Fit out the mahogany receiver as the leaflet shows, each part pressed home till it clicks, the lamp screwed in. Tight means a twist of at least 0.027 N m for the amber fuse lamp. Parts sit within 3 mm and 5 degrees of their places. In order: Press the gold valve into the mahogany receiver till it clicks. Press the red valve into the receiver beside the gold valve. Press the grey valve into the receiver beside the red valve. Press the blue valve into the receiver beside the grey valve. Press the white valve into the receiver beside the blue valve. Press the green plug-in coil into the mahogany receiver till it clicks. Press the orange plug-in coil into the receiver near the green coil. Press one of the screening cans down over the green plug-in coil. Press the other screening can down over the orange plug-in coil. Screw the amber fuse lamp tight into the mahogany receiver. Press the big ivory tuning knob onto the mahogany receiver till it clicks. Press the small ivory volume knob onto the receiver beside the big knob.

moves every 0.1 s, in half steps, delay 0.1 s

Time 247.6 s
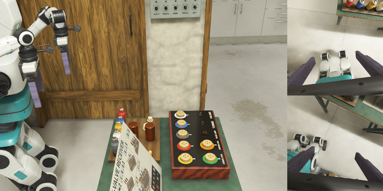C530 R386646511500600500523500403128e329598464 L396648591500600500523500403128e362595657

hold
B502500503
B509500511
B518500523
L504502502 B528501535
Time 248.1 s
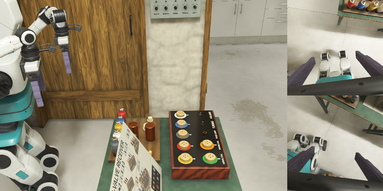C530 R388646512501600500524500403128e332598465 L397648593500600500524500403128e362595658

B536502545
R502500503 B543502554
R502500503 B548502562
B553503568
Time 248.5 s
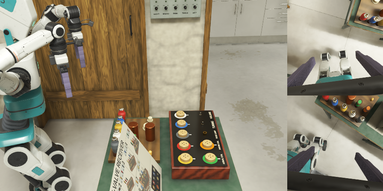C530 R415646531500600500539500408128e362598474 L411648612500600500539500408128e366595669

B558504573
L500500504 B560505576
R502500503 B561505578
B561504578
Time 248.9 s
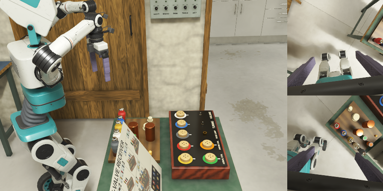C530 R448647566500600500558500419128e408597498 L426648645500600500559500419128e369595689

B559504576
B556504572
L497500499 B552504566
B546503559
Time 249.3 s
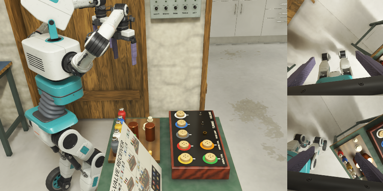C530 R470647603500600500574500432128e449597533 L433648676500600500574500432128e367595710

B540502551
R498498497 B532501541
B524500531
R498500497 L500498496 B515500520
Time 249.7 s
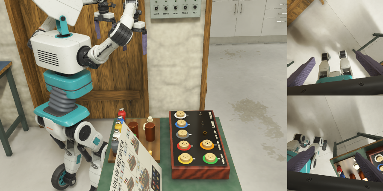C530 R482646638500600500584500446128e472597563 L434649703500600500584500446128e364595724

R500500496 B507500508
R500500496 B503500498
L501500497 B504500491
B509500484
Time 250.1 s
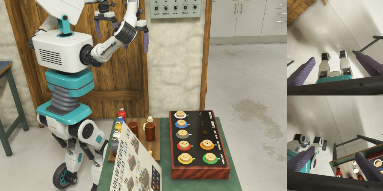C530 R484646642500600500585500447128e477597569 L434648706500600500585500447128e363595728

B514500478
B519499472
R502500499 B523499465
R501500497 L502500499 B526499459
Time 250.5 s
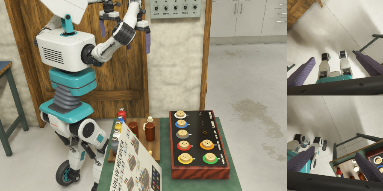C530 R487646639500600500581500441128e475598567 L443648707500600500581500441128e372595733

B530499453
B533499448
B536498442
B539497438
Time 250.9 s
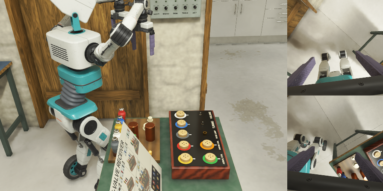C530 R495646633500600500571500430128e472598564 L461648707500600500571500430128e393595742

B542497433
L502500499 B544497429
B546497426
B548497423
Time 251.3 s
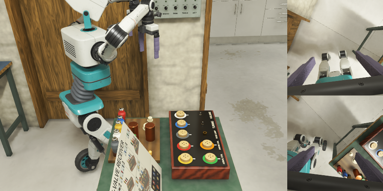C530 R503646622500600500555500417128e467598560 L485648702500600500555500417128e426595750

B550497420
B551496419
B552496417
B552496416
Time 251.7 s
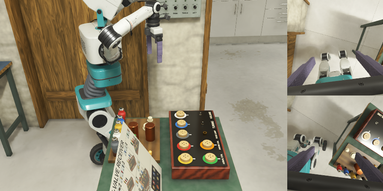C530 R510646609500600500533500406128e460598557 L512648690500600500533500406128e465595751

R499500498 B552496416
B552496416
B552496416
B552496418
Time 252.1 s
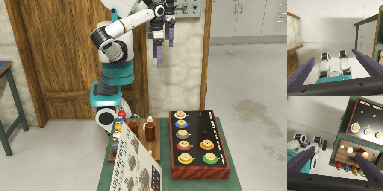C530 R513646593500600500508500400128e452598555 L536648671500600500508500400128e506595742

B551496420
B549496422
B547497424
B545497428
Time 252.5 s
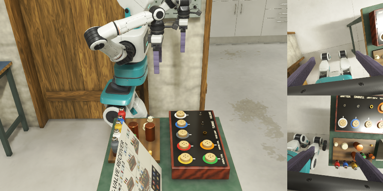C530 R513646577500600500484500401128e444598556 L554648647500600500484500401128e543595724

B542497432
B539497436
B537498441
R500500500 B534499446
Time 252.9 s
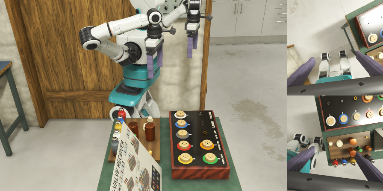C530 R509646564500600500464500407128e437598558 L563648625500600500464500407128e569595701

B531499451
B527499456
B523499463
B519499469
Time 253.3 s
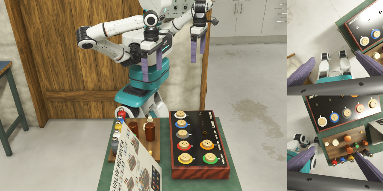C530 R506646556500600500451500413128e433598560 L568648608500600500451500413128e585595682

L501500502 B516500475
B512500482
R503500501 L501500502 B507500489
B503500495
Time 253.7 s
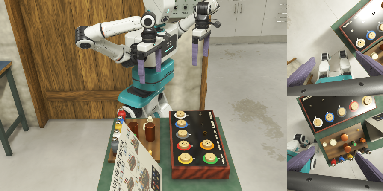C530 R504646552500600500445500416128e431598561 L569648600500600500445500416128e592595671

B500500496
B499500491
B500500484
B501500477
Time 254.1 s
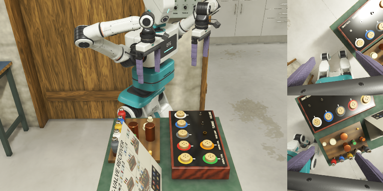C530 R501646552500600500443500418128e430598562 L568648599500600500443500418128e593595669

R499500498 B500500470
R497500499 B500500462
B500500456
L497500499 B500500451
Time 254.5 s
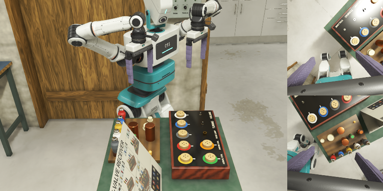C530 R490646553500600500435500424128e421598569 L561648592500600500435500424128e593595660

B500500445
B500500440
R498500501 B500500435
B500500431
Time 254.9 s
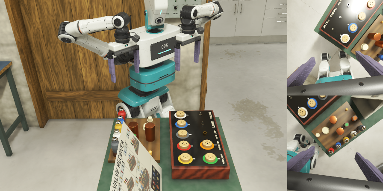C530 R471646556500600500423500436128e407598583 L548648583500600500423500436128e592595645

B500500427
B500500424
B500500421
L499500498 B500500419
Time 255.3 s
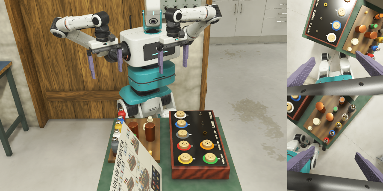C530 R448646565500600500411500455128e392598605 L529648574500600500411500455128e585595625

B500500417
B500500416
B500500416
B500500417
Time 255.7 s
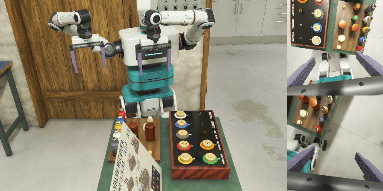C530 R425646581500600500402500479128e381598634 L506648569500600500402500479128e573595605

B500500418
B500500420
B500500422
B500500424
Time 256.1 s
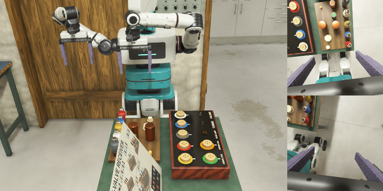C530 R408646602500600500400500503128e378598665 L482648570500600500400500503128e557595588

B500500427
B500500431
B500500436
B500500441
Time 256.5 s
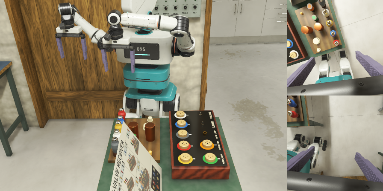C530 R397646623500600500403500525128e381598692 L463648576500600500403500525128e539595578

L502500499 B500500446
B500500451
B500500457
B500500464
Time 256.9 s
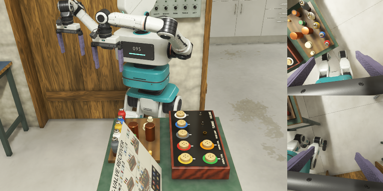C530 R392646639500600500408500539128e388598711 L451648583500600500408500539128e524595572

B500500471
R501500497 B500500477
L502500499 B500500484
B500500491
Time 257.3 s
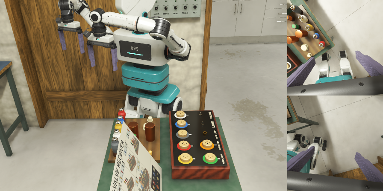C530 R390646649500600500412500548128e393598722 L443648588500600500412500548128e516595570

hold
hold
hold
hold
